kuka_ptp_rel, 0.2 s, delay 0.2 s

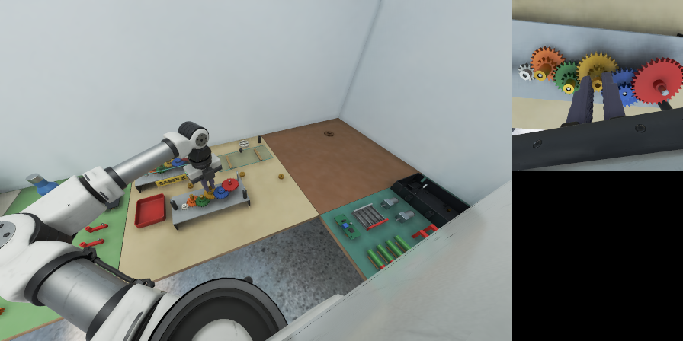R joints -50 96 87 114 83 91 102, 685 -55 103, 0 0 -100, 25 -97 0, 13. Torso joints 560. Base. Camera 243 -35 594, 64 -31 -71, -43 -90 0

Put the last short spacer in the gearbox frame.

PTP_REL {A1 0.00, A2 -0.25, A3 0.42, A4 0.05, A5 0.40, A6 -0.29, A7 -0.01}
GRIP(0.0)
